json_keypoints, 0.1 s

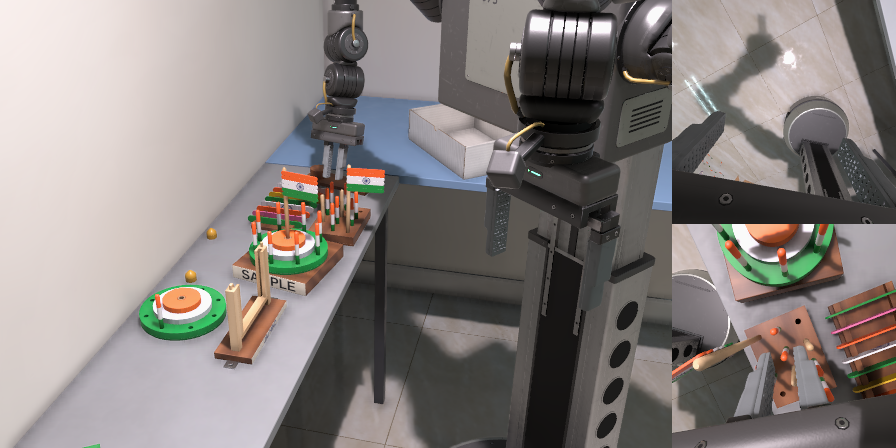R 109 -544 155, 25 13 -96, 48 -88 0, 20. L 494 394 506, 0 0 -100, 0 -100 0, 110. Base. Camera 1019 827 908, -49 -73 -47, -83 56 -2
{"right": {"points": [78.5, -560.1, 269.8, 99.0, -526.6, 154.7, 118.3, -562.1, 154.8]}, "left": {"points": [494.3, 394.4, 626.5, 494.4, 329.4, 506.5, 494.3, 459.4, 506.4]}, "base": [0.0, 0.0, 0.000]}

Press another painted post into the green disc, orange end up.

{"right": {"points": [73.9, -559.3, 239.1, 93.9, -526.2, 123.8, 113.1, -561.7, 124.0]}, "left": {"points": [495.2, 394.3, 626.0, 495.2, 329.3, 506.0, 495.2, 459.3, 506.0]}, "base": [0.2, 0.0, 0.000]}
